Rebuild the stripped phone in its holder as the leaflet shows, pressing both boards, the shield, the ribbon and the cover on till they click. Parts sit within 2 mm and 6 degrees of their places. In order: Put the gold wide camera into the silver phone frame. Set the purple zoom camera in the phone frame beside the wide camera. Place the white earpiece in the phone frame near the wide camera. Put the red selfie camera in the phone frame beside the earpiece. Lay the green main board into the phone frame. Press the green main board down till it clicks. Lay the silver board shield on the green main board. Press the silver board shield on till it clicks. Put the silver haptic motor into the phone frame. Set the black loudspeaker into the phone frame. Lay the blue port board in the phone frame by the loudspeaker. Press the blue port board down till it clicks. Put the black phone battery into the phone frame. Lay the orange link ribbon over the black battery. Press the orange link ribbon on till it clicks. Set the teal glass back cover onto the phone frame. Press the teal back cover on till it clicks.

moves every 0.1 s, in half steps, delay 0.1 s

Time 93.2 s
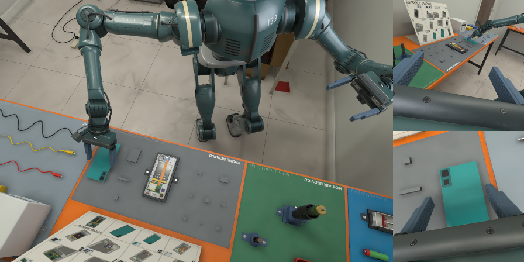C563 R398692312484578439403500525087e402617414 L599633339406512469469504595110e652672416

hold
hold
hold
R503510504
R504520510
R501520508
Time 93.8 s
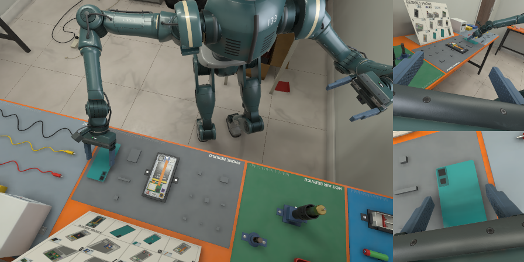C563 R397694313484578439403500525087e402617414 L599633339406512469469504595110e652672416

R501516506
R500510502
hold
hold
R500500500500500500486
hold
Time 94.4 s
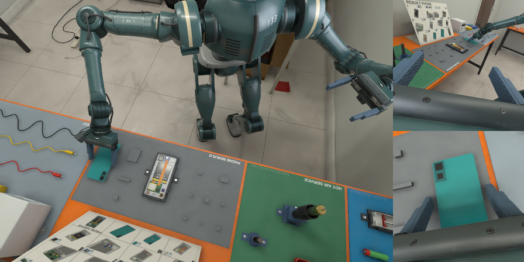C563 R397696314484578439403500525087e402617413 L599633339406512469469504595110e652672416

hold
hold
hold
hold
R500492500500500500496
R504484499
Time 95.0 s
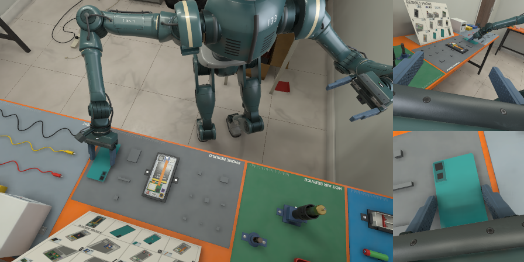C563 R397696314484578439403500525075e402617413 L599633339406512469469504595110e652672416

R523478494
R547478488
R574482479
R595488472
R603492470
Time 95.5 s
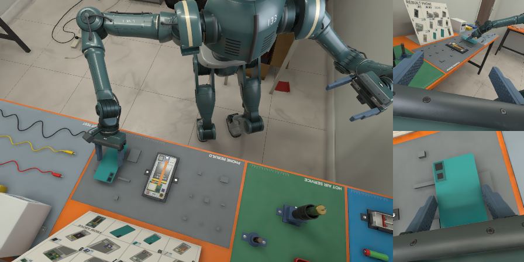C563 R410691310484578439403499525075e402618412 L599633339406512469469504595110e652672416

R604496470
R604498470
R603500470
R597502471
R587506475
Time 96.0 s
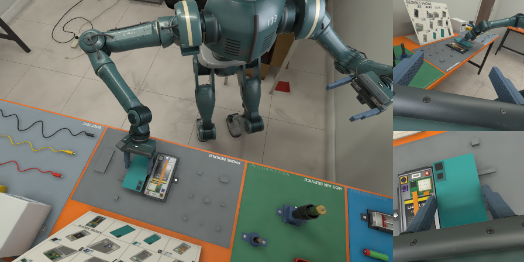C563 R441690302484578439403500525075e404630393 L599633339406512469469504595110e652672416

R574506479
R560506484e522518448
R542508487e518510461
R527508491e512510476
R512508498
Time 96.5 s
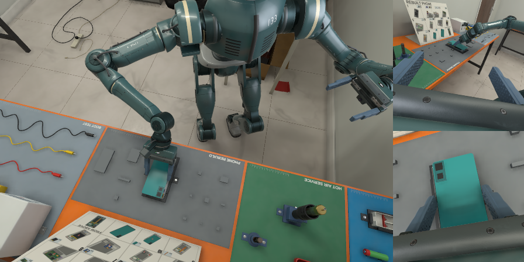C563 R456692298484578439403500525075e409635380 L599633339406512469469504595110e652672416

hold
R500500500
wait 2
R500504500
R500508500
hold
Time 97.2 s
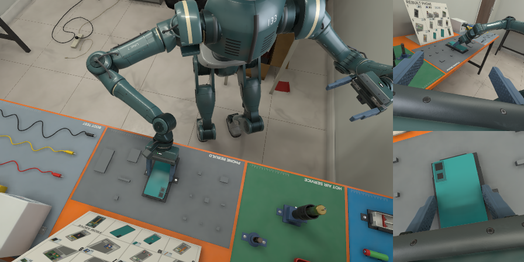C563 R456693298484578439403500525075e409635380 L599633339406512469469504595110e652672416

R500502500
hold
hold
R500500500500500500510
R500500500500500500505
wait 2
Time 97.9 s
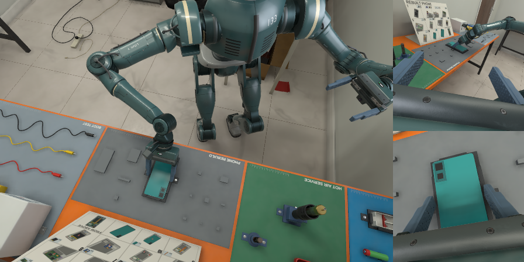C563 R456693298484578439403500525080e409636380 L599633339406512469469504595110e652672416

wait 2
R500496500
R500492500
hold
R500498500500502500500
R500500500500502500460
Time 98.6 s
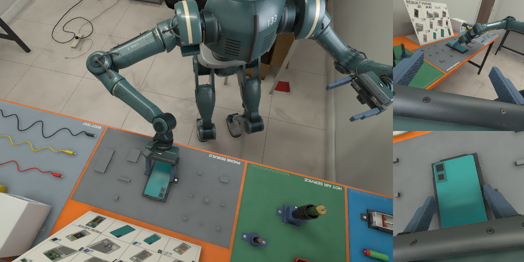C563 R456692298484578439403500526080e409636380 L599633339406512469469504595110e652672416

R500500500500500500460
R500500500500500500460
R500500500500500500460
R500500500500500500460
R500500500500500500460
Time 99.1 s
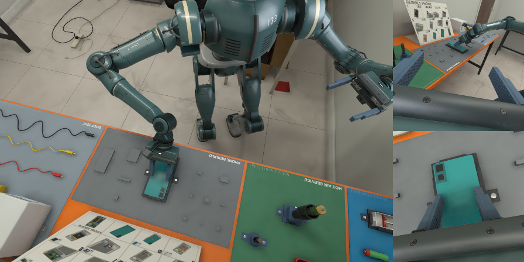C563 R456692298483578439403500526042e409636380 L599633339406512469469504595110e652672416

R500500500500500500467
hold
hold
hold
R500502500
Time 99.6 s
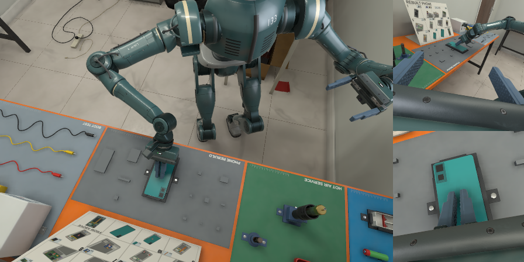C563 R456692298483578439403500526008e409636380 L599633339406512469469504595110e652672416

R500504500
R500506500
R500512500
R500518502
R498524502
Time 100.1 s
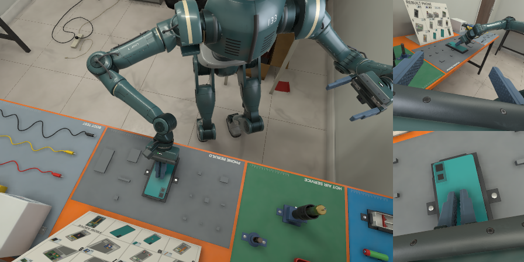C563 R456693298483577438403500526008e409636380 L599633339406512469469504595110e652672416

R498530502
R498534502
R498536502
hold
R498536502508500499500
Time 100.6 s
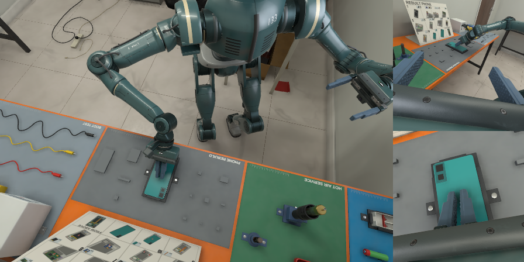C563 R456693298483576437403500526008e409636380 L599633340406512469469504595110e652672416

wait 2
R500512502
R500488502508500499540
R501466504504500499540
R501446508500500500540
R501442520500500500540
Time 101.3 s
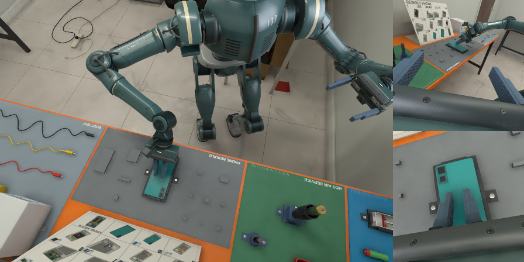C563 R456687299483577439403499526026e408634381 L599633339406512469469504595110e652672416

R501440530500500500540
R502448536500500500540
R502462536498500500540
R503476532498500500540
R502484524500500500540
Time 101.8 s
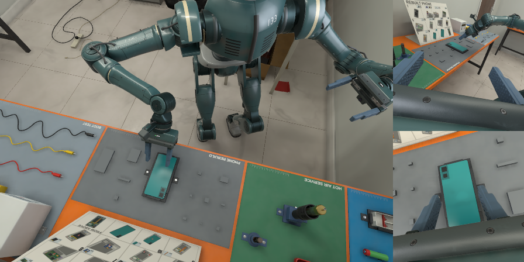C563 R456675307483577438403499526067e406631386 L599633339406512469469504595110e652672416

R500492512500500500539
hold
R502500500
hold
R500500500
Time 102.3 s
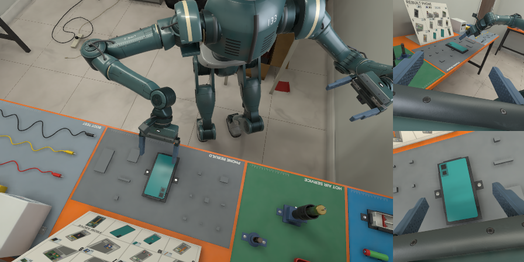C563 R457673309483577438403499526110e405630388 L599633339406512469469504595110e652672416

hold
hold
hold
hold
hold
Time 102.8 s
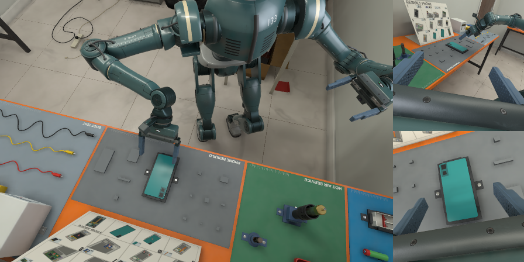C563 R457673309483577438403499526110e405630388 L599633339406512469469504595110e652672416

hold
hold
hold
hold
hold
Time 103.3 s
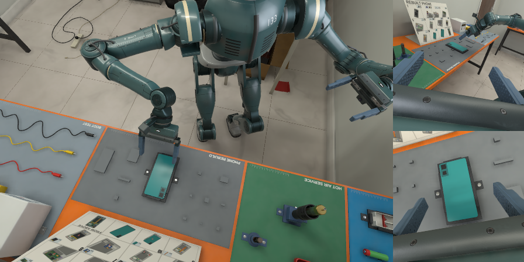C563 R457673309483577438403499526110e405630388 L599633339406512469469504595110e652672416

done
